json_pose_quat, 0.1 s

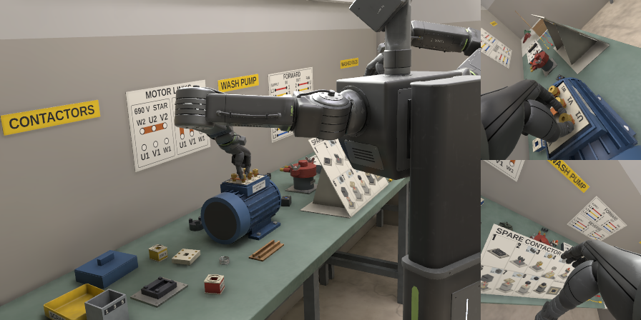R 383 -265 432, 0 0 -100, 100 0 0, 81, tips 13 -10 103, 18 89 104, 3 90 105, -11 90 102, -24 88 86. L 478 214 199, 0 3 -100, -44 90 3, 4, tips 15 -28 104, 14 -53 105, 5 -37 55, -8 -33 50, -18 -33 45. Base. Camera -792 933 599, 85 -48 -23, -50 -86 -7
{"right": {"position": [0.383, -0.265, 0.432], "rotation": [0.001, -0.707, -0.707, 0.000], "gripper": 0.081, "thumb": [0.013, -0.010, 0.103], "index": [0.018, 0.089, 0.104], "middle": [0.003, 0.090, 0.105], "ring": [-0.011, 0.090, 0.102], "little": [-0.024, 0.088, 0.086]}, "left": {"position": [0.478, 0.214, 0.199], "rotation": [0.001, -0.227, 0.974, 0.015], "gripper": 0.004, "thumb": [0.015, -0.028, 0.104], "index": [0.014, -0.053, 0.105], "middle": [0.005, -0.037, 0.055], "ring": [-0.008, -0.033, 0.050], "little": [-0.018, -0.033, 0.045]}, "base": [0.000, 0.000, 0.000]}

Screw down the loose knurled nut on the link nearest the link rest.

{"right": {"position": [0.384, -0.265, 0.432], "rotation": [0.001, -0.707, -0.707, 0.001]}, "left": {"position": [0.480, 0.213, 0.201], "rotation": [0.004, 0.077, 0.997, 0.002], "gripper": 0.000, "thumb": [0.013, -0.038, 0.101], "index": [0.015, -0.040, 0.101], "middle": [0.005, -0.037, 0.053], "ring": [-0.008, -0.034, 0.048], "little": [-0.018, -0.034, 0.044]}}
